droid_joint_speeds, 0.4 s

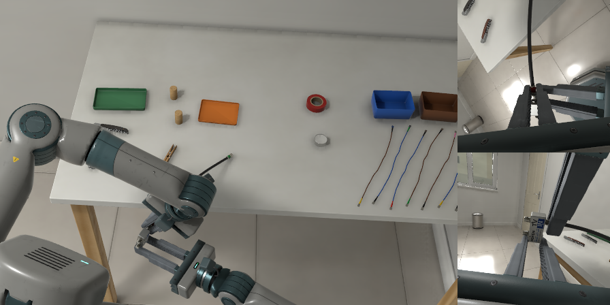R joints 6 56 -45 134 -137 6 -3, 440 -81 101, 50 86 -8, 86 -50 -1, 24. L joints 102 -13 -104 98 94 -101 -100, 465 -98 146, 24 43 -87, -43 -76 -49, 11. Torso joints 703. Camera -272 -227 1383, 61 -4 -79, -2 -100 4

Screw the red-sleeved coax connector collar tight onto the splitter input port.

[0.00, 0.00, 0.00, 0.00, 0.00, 0.00, 0.00, 1.00, -0.41, 0.86, 0.52, 0.34, 0.03, 0.74, -0.44, 0.94, 0.000]
